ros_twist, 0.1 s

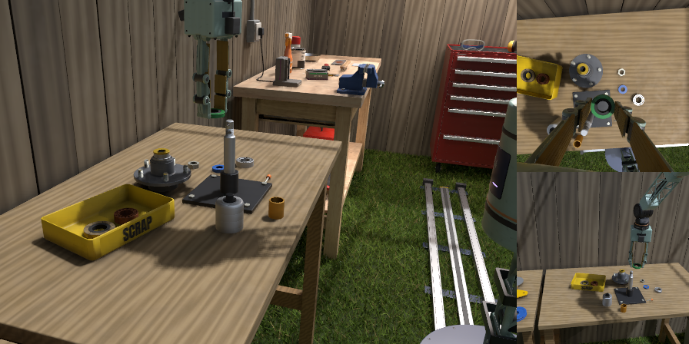R 832 205 204, 2 0 -100, -22 -98 0, 57. Base. Camera 423 1234 460, 25 -90 -36, -96 -28 3

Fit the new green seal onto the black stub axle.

twist: {linear: {x: -0.143, y: 0.115, z: 0.092}, angular: {x: 0.00, y: 0.00, z: 0.00}}
gripper: {position: 0.048}
cmd_vel: {linear: {x: 0.000, y: 0.000}, angular: {z: 0.00}}
